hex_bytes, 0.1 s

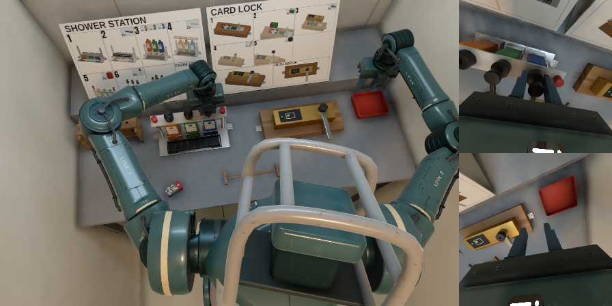R 455 898 574, 0 100 1, 100 0 1, 34. L -73 937 499, 0 100 1, 98 -1 18, 31. Base. Camera 1089, 0 94 35, 100 0 0

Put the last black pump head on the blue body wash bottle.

800800800800800800B0D7FF7FE81F800800800DD2800800800
